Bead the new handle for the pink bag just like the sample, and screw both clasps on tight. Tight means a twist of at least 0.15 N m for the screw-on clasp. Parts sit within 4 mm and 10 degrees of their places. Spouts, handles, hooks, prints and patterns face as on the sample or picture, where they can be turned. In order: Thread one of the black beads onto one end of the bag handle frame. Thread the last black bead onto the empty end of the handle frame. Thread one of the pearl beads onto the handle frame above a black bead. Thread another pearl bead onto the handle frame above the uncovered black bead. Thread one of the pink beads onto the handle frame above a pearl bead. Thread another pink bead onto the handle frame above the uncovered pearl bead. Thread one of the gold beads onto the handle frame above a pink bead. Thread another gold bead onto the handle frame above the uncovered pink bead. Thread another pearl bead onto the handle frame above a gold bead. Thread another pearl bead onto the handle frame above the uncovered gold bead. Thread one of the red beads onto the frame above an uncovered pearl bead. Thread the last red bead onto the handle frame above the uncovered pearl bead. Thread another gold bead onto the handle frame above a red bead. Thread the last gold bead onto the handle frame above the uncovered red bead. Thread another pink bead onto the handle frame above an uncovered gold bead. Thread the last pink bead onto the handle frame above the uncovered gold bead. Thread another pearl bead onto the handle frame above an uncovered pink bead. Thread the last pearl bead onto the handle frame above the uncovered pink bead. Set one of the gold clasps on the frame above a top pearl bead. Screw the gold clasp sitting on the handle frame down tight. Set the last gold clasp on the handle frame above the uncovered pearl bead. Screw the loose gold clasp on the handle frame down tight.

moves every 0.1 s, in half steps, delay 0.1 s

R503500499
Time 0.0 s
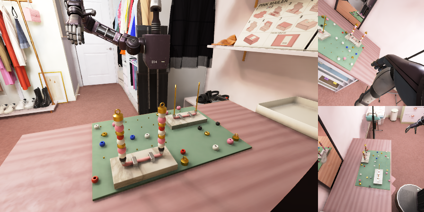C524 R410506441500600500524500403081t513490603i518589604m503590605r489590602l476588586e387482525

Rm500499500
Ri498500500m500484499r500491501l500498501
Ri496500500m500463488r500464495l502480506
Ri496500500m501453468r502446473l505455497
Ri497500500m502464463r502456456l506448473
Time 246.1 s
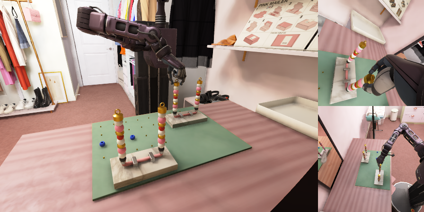C524 R519543406500600500596500471015t509522605i516563605m506537559r492535552l481534547e432487421

Rt487507500i513493500m500500502r500500501
Rt492508500i507492500r500499501l501500501
Rt501510499i500491499
Rt507511499i494490498r500500501
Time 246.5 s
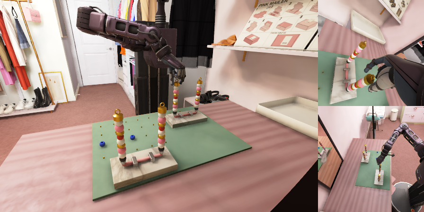C524 R519543406500600500596500471003t498530604i527554605m506537561r492534554l482534548e432487421

Rt509511499i494490497m500500501r500500501
Rt510506500i496495499l500499501
Ri496495499
Rt510506499i495495498
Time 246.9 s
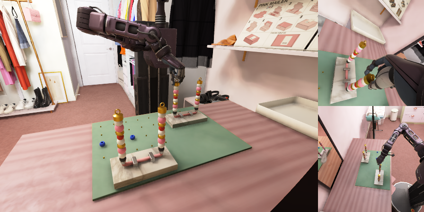C524 R519543406500600500596500471002t501530605i524552605m506537562r492534555l482533549e432487421

Rt510507498i495495498
Rt510507497i494494497r500500501
Rt510508497i494494498
Rt510509497i495493498
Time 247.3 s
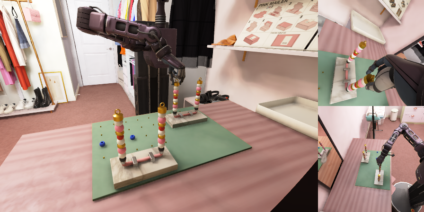C524 R519543406500600500596500471007t506527605i519556605m506537562r492534555l482533549e432487421

Ri496492498
Rt507511497
Rt502498500i498503500
Rt501495500i499506500
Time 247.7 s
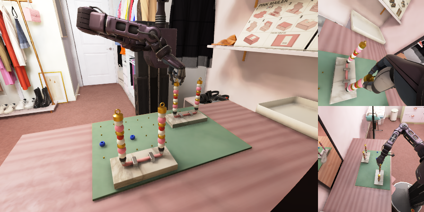C524 R519543406500600500596500471009t514526605i513558605m506537562r492534555l482533549e432487421

R501500503t498495500i500505500
Rt493497500i505503500
Rt487502500i511498500
Rt485506500i514494500
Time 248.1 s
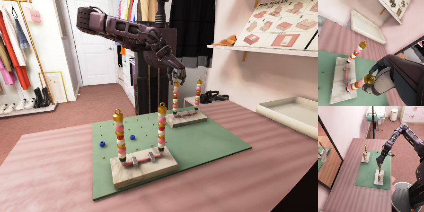C524 R519543406500600500596500471016t510521605i515563605m506537562r492534555l482533549e432487421

Rt490508499i511492500
Rt498509499i504492499
Rt505511499i497490498m500501501
Rt508511499i494489497
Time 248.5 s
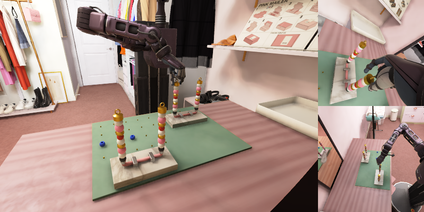C524 R519544406500600500596500471002t499530605i526552605m506537562r492534555l482533549e432487421

Rt509507500i495493499
Rt509506500i496495499
Rt509506499i495496498
Rt509507498i495496498
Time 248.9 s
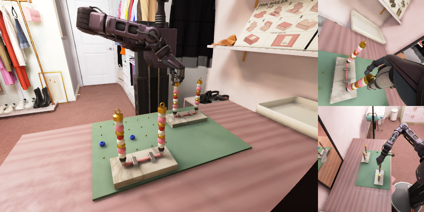C524 R519543406500600500596500471004t503529605i523552605m506538563r492534555l482533549e432487421

Rt510508497i495495497
Rt510509497i495494498
Rt509509497i494494498
Rt508510497
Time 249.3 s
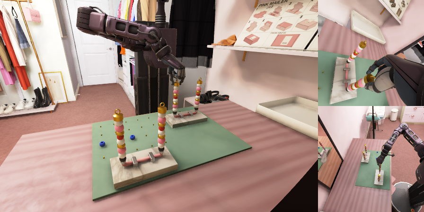C524 R519544406500600500596500471008t509526605i517556605m506538563r492534555l482533549e432487421

Rt507511497i496492498
Rt502499499i497502500
Rt501496499i498505500
Rt500495499i499505500
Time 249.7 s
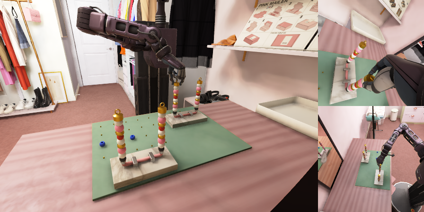C524 R519544406500600500596500471012t514525605i512559605m506538563r492534555l482533549e432487421

Rt496497500i503504500
Rt490500500i510500500
Rt485505500i514496500
Rt486507500i513493500
